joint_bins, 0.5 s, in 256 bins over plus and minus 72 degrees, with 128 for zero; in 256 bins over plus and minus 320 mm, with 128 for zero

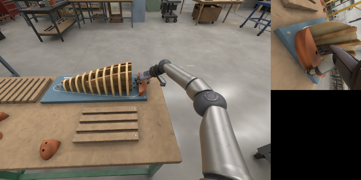R joints 94 24 72 46 -37 -53 -91, 669 -68 47, 35 6 -94, 1 100 6, 53, tips 13 5 105, 20 70 105, 5 71 105, -9 36 47. Torso joints 727. Base. Camera 132 -4 541, 69 -2 -72, -3 -100 0

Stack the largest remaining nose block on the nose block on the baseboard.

128 128 128 128 128 128 128 216 128 124 128 128 132 128 128 132 128 128 128 130 128 128 128 128
